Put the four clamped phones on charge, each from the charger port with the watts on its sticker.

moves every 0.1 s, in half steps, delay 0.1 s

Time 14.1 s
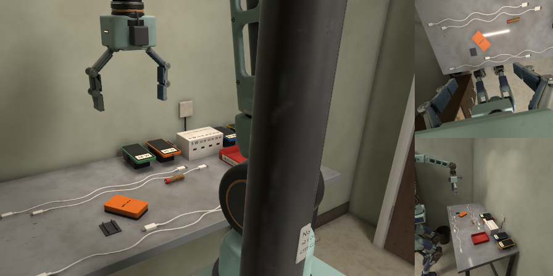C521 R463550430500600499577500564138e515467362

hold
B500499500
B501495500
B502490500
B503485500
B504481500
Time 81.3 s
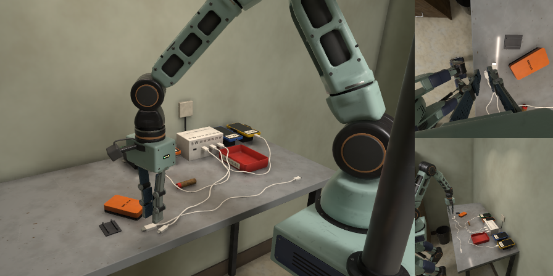C521 R473611420501600500421500561021e535480421

hold
R501500501500500500500
hold
hold
R501516501500500500497
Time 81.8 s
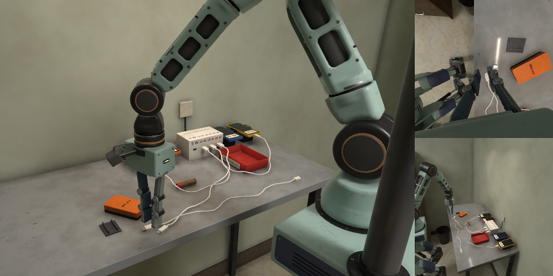C521 R473612419500600500420500560021e535480421

R503532503
R503540503
R503538503
R501528501
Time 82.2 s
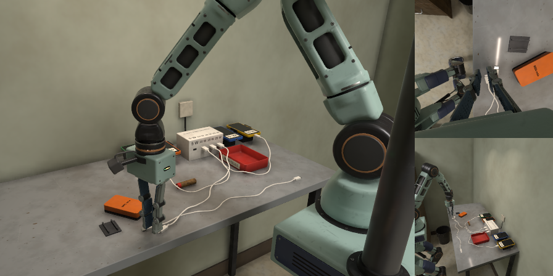C521 R474618420500600500420500560018e531482422

R500518503
R504508507
R508502512
R514500517
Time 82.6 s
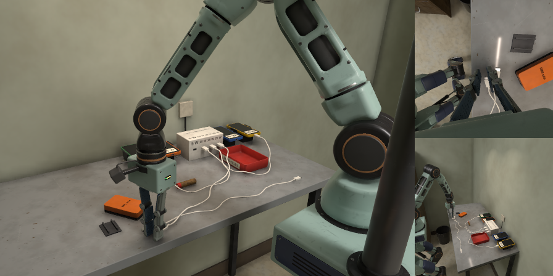C521 R474622421500600500420500560018e529484423

R516500520
R516500523
R518502525
R515502519
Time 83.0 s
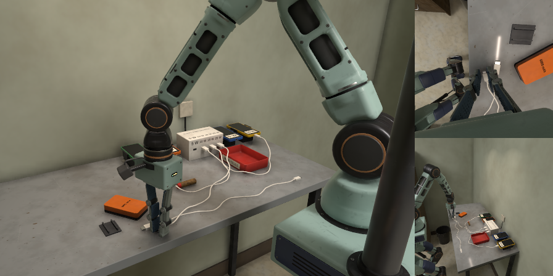C521 R478622426500600500420500560018e532483426

R509502513
hold
R501502501
R500500500500498500482
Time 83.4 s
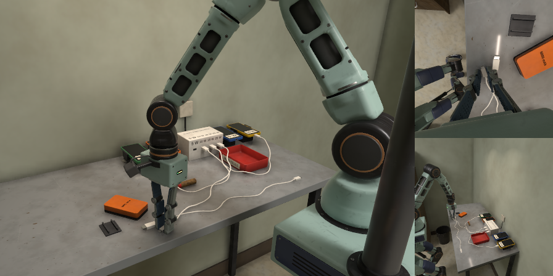C521 R479623428500600500420500560018e532483426

R500500500
hold
hold
hold
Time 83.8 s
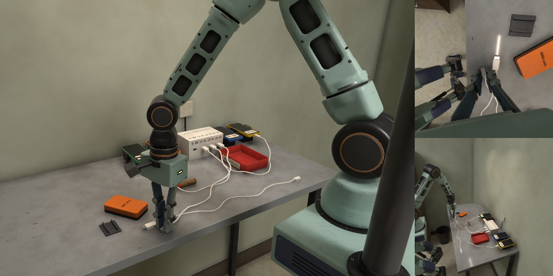C521 R480623428500600500420500560012e532483426

hold
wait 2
R500486503500504500500
R500468506500510500500
R501452510500520500500
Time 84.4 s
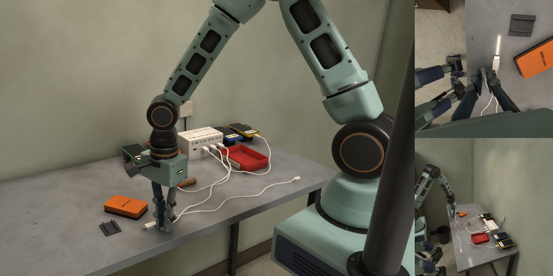C521 R479622428500600500420500560011e533483426

R502446517500530500500
R500446527499536499500
R502452537499538499500
R503464550501538499500
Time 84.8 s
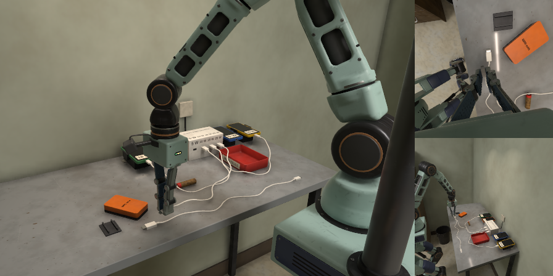C521 R480611432500600500434500576011e540478423

R502476558501536499500
R502488564500538500500
R503498565500538500500
R505500564500538500500
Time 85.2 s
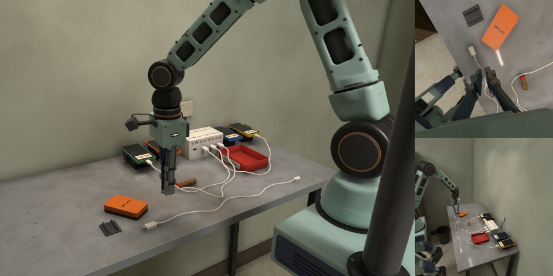C521 R480605444500600500459500591011e543477424

R502498564500536500500
R503500565503536500500
R503500565503538500500
R502500564500538500500
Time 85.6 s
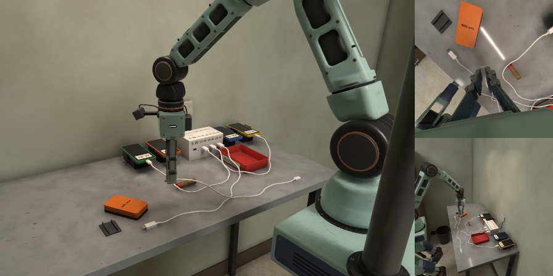C521 R481605458500600500485500599011e542479428

R503500565500538500500
R503498565501536501500
R503498565501538501500
R503498565500538500500
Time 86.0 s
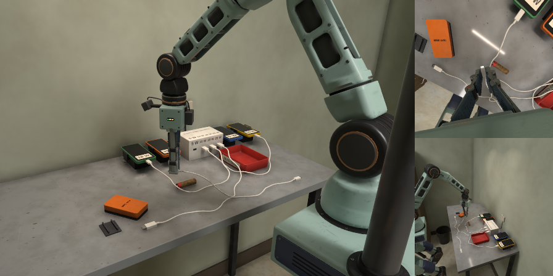C521 R482604471500600500514500599011e540482433

R504500562500538500500
R504500562503538500500
R503500565503536500500
R502500564500536500500
